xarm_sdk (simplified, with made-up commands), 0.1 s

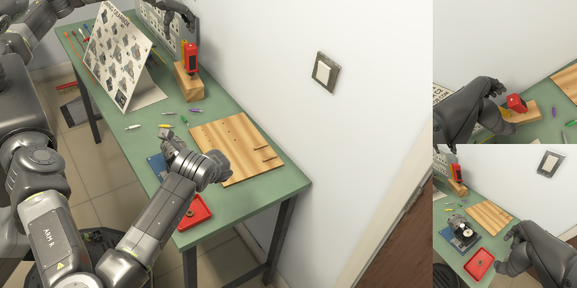R 373 -308 240, -9 33 -94, 97 26 0, 32, tips 15 14 124, 15 79 125, 6 43 74, -10 40 66, -21 39 60. L 595 253 291, 4 -7 -100, -100 1 -4, 75, tips 15 -2 124, 21 -92 126, 4 -92 125, -12 -92 121, -28 -94 108. Base. Camera 77 -841 992, 37 59 -72, 86 -51 3
right.set_servo_cartesian([372.7, -308.0, 240.2, -179.8, -20.3, 104.7])
right.set_gripper_position(284)
right.move_thumb(14.8, 14.1, 124.2)
right.move_index(15.1, 79.1, 125.4)
right.move_middle(6.4, 43.2, 73.8)
right.move_ring(-9.6, 40.2, 65.8)
right.move_little(-21.3, 38.6, 59.6)
left.set_servo_cartesian([595.2, 253.0, 291.4, -177.4, -4.1, -90.5])
left.set_gripper_position(666)
left.move_thumb(14.7, -1.6, 124.5)
left.move_index(21.0, -91.6, 125.7)
left.move_middle(4.3, -92.3, 125.5)
left.move_ring(-12.4, -92.4, 121.5)
left.move_little(-27.8, -93.7, 107.5)
base.move(0.0, 0.0, 0.0)

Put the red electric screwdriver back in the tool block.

right.set_servo_cartesian([372.4, -307.7, 241.0, -179.9, -20.2, 104.8])
right.set_gripper_position(286)
right.move_thumb(14.9, 13.2, 124.1)
right.move_index(15.1, 79.8, 125.4)
right.move_middle(6.4, 43.6, 73.7)
right.move_ring(-9.7, 40.5, 65.6)
right.move_little(-21.1, 38.7, 59.7)
left.set_servo_cartesian([566.5, 253.1, 302.2, -177.6, -4.2, -90.7])
left.set_gripper_position(669)
left.move_thumb(14.6, -2.1, 124.3)
left.move_index(20.9, -91.7, 125.7)
left.move_middle(4.0, -92.7, 125.2)
left.move_ring(-12.3, -92.0, 121.4)
left.move_little(-27.6, -92.7, 107.5)
base.move(0.0, 0.1, 0.0)
